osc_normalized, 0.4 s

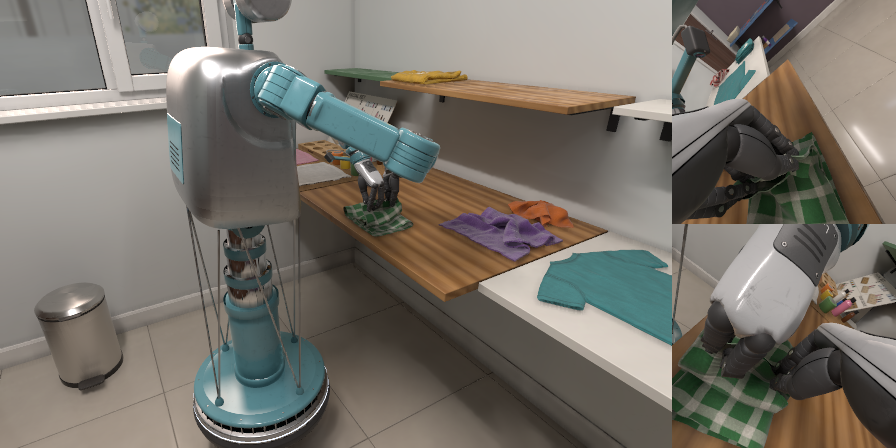R 432 -146 850, 0 0 -100, 17 98 0, 0, tips 16 43 124, 22 52 126, 4 46 124. L 350 -149 852, -1 0 -100, -18 98 0, 0, tips 14 -38 125, 21 -48 125, 3 -48 126. Base. Camera -309 -1121 1328, 44 80 -41, 87 -49 -2

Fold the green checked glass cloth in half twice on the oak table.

[0.000, -0.016, -0.010, 0.000, 0.000, 0.000, 1.00, 0.000, 0.000, 0.000, 0.000, 0.000, 0.000, 0.000, 0.000, 0.000, 0.002, -0.016, -0.011, 0.000, 0.000, 0.000, 1.00, 0.000, 0.000, 0.000, 0.000, 0.000, 0.000, 0.000, 0.000, 0.000, 0.000, 0.000, 0.000]
